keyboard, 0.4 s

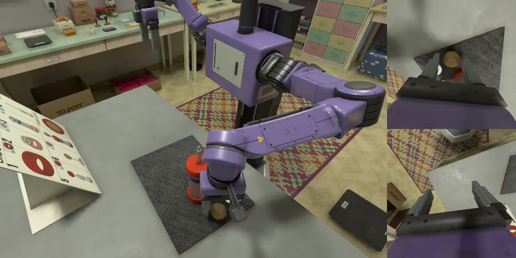R -170 301 856, 0 100 0, 52 0 -85, 94. L 59 510 281, 1 100 0, -100 1 -3, 56. Base. Camera 561, -1 66 75, 100 1 0

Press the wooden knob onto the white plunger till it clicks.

L> f15
